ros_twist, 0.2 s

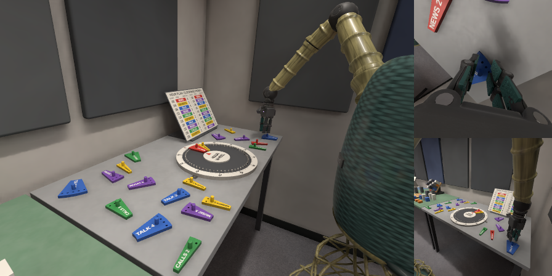R 495 -670 48, 0 1 -100, 58 -81 -1, 28. Camera 353 645 417, 36 -87 -33, -92 -40 5

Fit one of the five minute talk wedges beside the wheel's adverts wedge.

twist: {linear: {x: -0.019, y: -0.017, z: -0.046}, angular: {x: 0.00, y: 0.00, z: 0.00}}
gripper: {position: 0.028}
